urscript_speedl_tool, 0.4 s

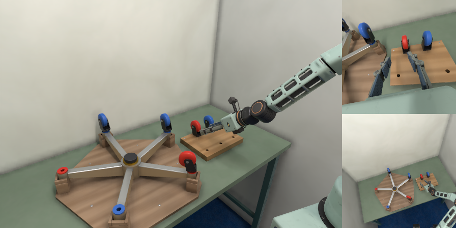R 179 526 881, -55 61 57, 72 0 70, 58. Base. Camera 647, 1 46 89, 100 -1 0

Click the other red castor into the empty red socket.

speedl(in_tool([0.000, 0.056, 0.130, -0.21, 0.03, 0.18]), a=5)
rq_move(148)
set_base([0.000, 0.000, 0.000])
